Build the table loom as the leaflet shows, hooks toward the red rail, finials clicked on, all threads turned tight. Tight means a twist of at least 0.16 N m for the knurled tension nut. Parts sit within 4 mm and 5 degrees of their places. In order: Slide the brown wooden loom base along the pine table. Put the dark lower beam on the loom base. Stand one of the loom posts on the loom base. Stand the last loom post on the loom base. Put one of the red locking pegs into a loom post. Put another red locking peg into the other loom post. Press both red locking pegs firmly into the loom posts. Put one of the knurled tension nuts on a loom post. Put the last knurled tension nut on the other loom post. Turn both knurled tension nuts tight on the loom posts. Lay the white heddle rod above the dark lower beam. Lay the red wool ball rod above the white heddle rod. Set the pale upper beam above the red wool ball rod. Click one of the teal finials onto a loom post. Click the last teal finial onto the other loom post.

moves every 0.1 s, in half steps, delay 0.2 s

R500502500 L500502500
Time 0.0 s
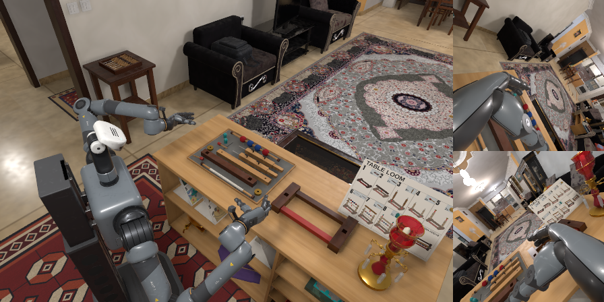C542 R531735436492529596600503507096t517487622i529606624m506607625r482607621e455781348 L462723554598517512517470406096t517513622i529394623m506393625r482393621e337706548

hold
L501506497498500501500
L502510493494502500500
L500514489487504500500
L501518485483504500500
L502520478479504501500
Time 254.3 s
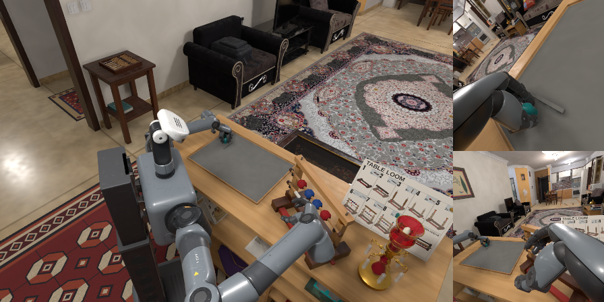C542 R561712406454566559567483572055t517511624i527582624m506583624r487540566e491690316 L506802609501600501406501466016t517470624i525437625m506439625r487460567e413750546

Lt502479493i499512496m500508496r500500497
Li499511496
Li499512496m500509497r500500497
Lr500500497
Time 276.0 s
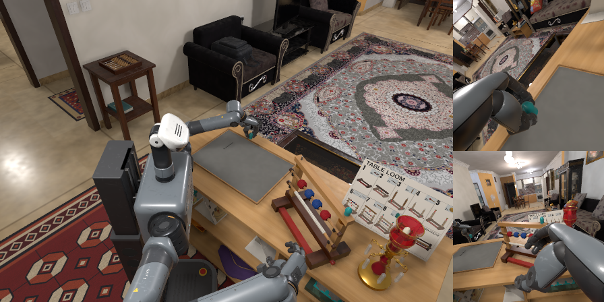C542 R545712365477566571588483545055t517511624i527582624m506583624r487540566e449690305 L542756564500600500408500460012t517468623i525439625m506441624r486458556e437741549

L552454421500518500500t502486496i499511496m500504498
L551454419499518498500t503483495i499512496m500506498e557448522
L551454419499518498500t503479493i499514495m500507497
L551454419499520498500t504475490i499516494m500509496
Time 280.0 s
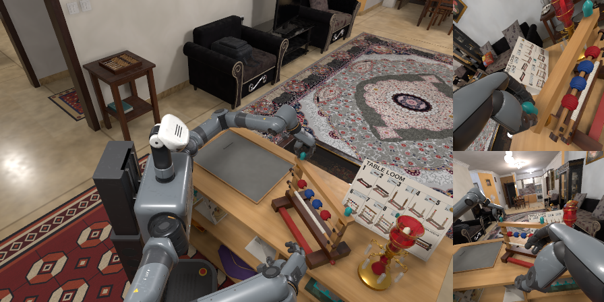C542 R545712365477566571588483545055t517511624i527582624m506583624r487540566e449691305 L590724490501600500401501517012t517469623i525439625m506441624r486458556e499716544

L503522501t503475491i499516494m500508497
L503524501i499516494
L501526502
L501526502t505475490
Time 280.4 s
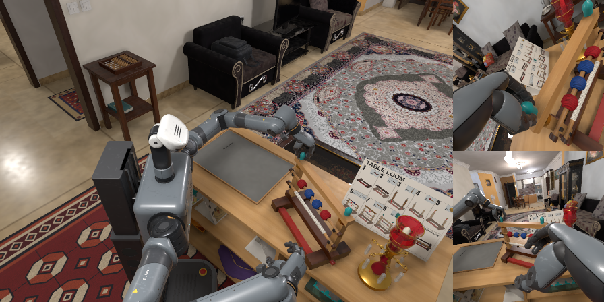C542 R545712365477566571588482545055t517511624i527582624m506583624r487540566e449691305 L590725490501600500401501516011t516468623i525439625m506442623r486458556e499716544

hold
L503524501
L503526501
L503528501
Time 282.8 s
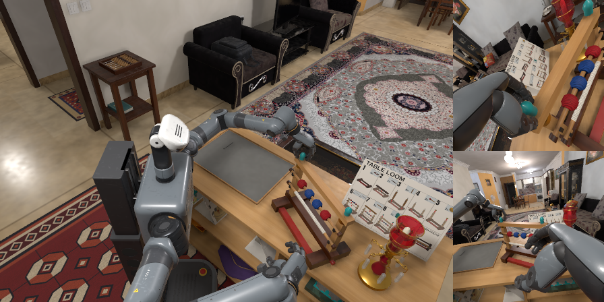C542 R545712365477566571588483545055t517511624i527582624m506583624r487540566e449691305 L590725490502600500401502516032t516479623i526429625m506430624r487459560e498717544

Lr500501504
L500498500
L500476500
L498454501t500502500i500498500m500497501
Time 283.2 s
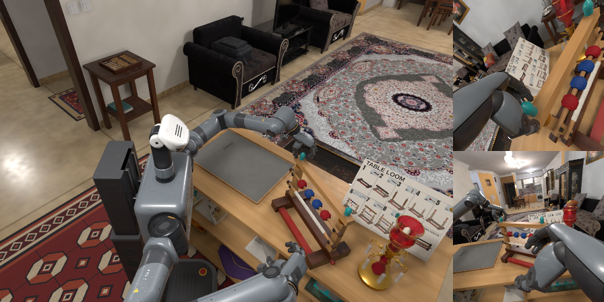C542 R545712365477566571588483545055t517511624i527582624m506583624r487540566e449691305 L590725490502600500401502516036t516480624i526427625m506427624r487459566e498717544

L490442502494502500500t500508500i501492500m500492501
L477444502488506502500t500512500i501489500m500488500
L461466504480510503500
L447490507472512504500
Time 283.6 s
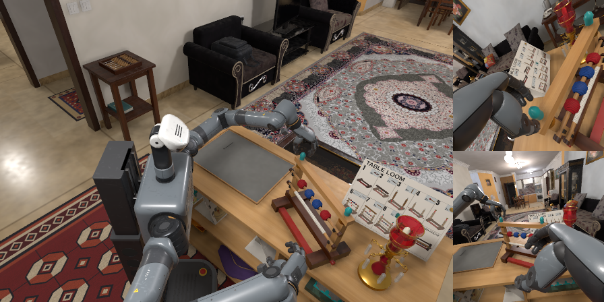C542 R545712365477566571588483545055t517511624i527582624m506583624r487540566e449691305 L588715490502600497402503518045t516484624i526422625m506422625r487459566e499713544

L441502509468514505500
L441506507468514505500
L443506506468514505500
L444506504466514506500
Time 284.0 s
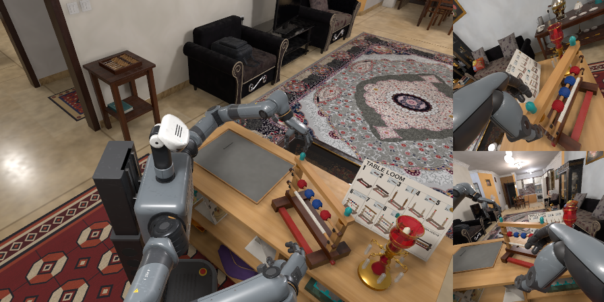C542 R545712365477566571588483545055t517511624i527582624m506583624r487540566e449691305 L577712491498597476404504526060t516491624i527416625m506415624r487459566e487716550

L442508504466516506500
L445508507469514507500
L468506505481508505500
L489504500
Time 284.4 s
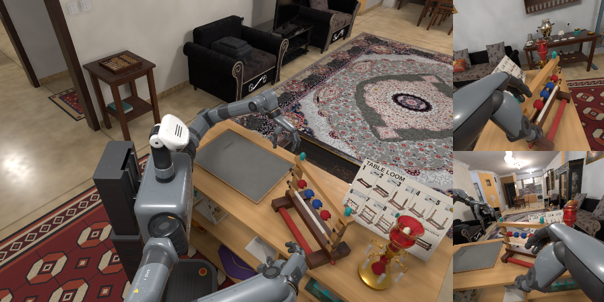C542 R545712365477566571588483545055t517511624i527582624m506583624r487540566e449691305 L564712491491588454407509535060t516492624i527416625m506415624r487459566e477726553

L499504498
hold
hold
hold
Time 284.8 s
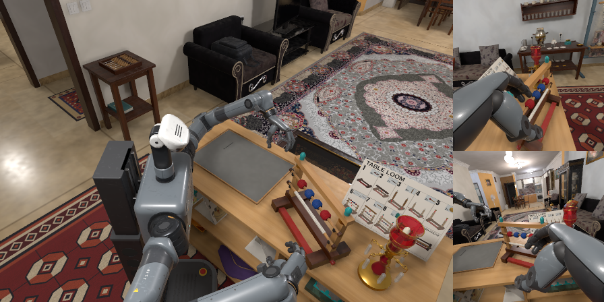C542 R545712365477566571588483545055t517511624i527582624m506583624r487540566e449691305 L561712491489585449407509536060t516492624i527416625m506415624r487459566e476728553

hold
hold
hold
hold
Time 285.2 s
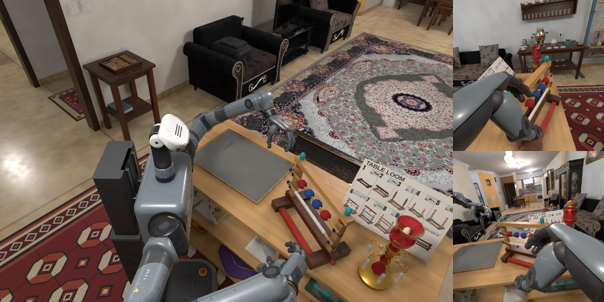C542 R545712365477566571588483545055t517511624i527582624m506583624r487540566e449691305 L561712491488585449407509536060t516492624i527416625m506415624r487459566e476728553

hold
hold
hold
hold
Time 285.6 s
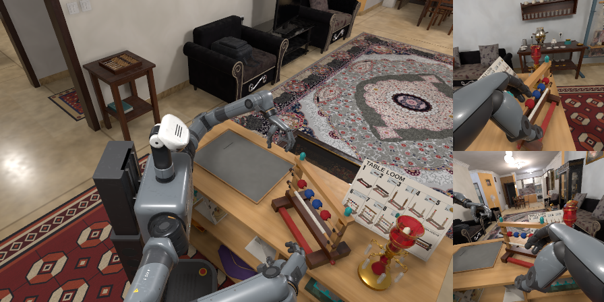C542 R545712365477566571588483545055t517511624i527582624m506583624r487540566e449691305 L561712491488585449407509536060t516492624i527416625m506415624r487459566e476728553

hold
hold
hold
hold
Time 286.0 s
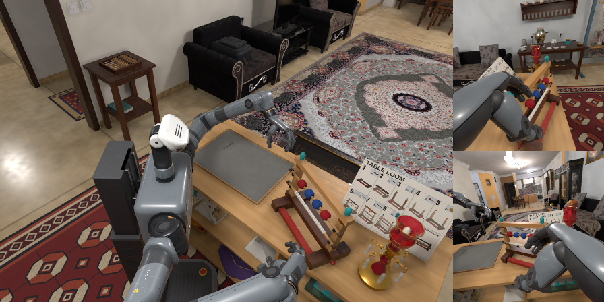C542 R545712365477566571588483545055t517511624i527582624m506583624r487540566e449691305 L561712491488585449407509536060t516492624i527416625m506415624r487459566e476728553

done
